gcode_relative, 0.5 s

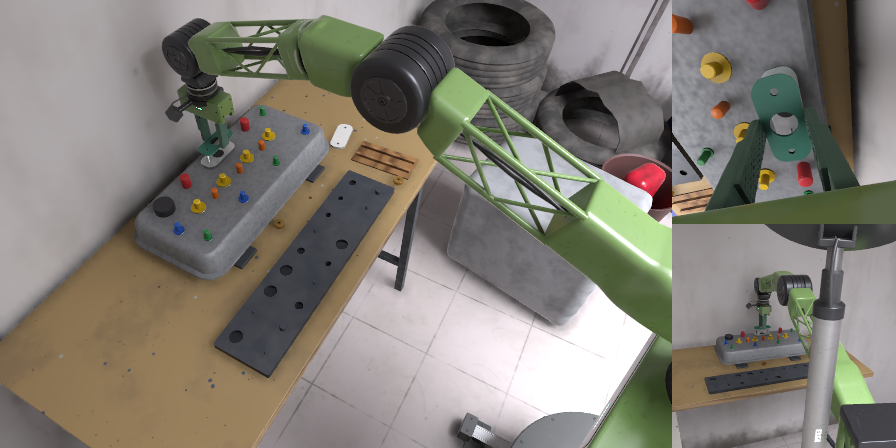R 1127 211 131, 0 0 -100, 97 26 0, 40. Camera 302 666 933, 44 -46 -77, -72 -70 0

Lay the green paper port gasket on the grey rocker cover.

G91 G1 X1.2 Y0.9 Z-6.9 A0.0 B0.0 C0.0 S30.7
